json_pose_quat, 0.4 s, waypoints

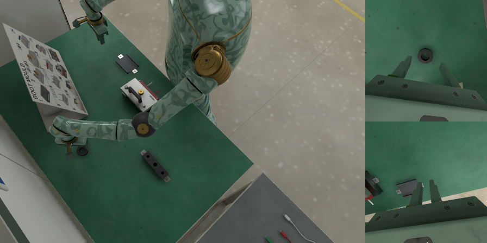R 430 -220 133, -1 0 -100, 43 -90 0, 18. L 589 285 60, -1 0 -100, 97 -26 -1, 72. Base. Camera 345 720 1162, -18 -39 -90, -97 23 10
{"right": {"position": [0.430, -0.220, 0.133], "rotation": [0.002, -0.976, -0.218, 0.004], "gripper": 0.018}, "left": {"position": [0.589, 0.285, 0.060], "rotation": [0.003, -0.794, -0.608, 0.002], "gripper": 0.072}, "base": [0.000, 0.000, 0.000]}

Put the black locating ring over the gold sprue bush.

{"left": {"position": [0.588, 0.286, 0.014], "rotation": [0.003, -0.794, -0.607, 0.002]}}
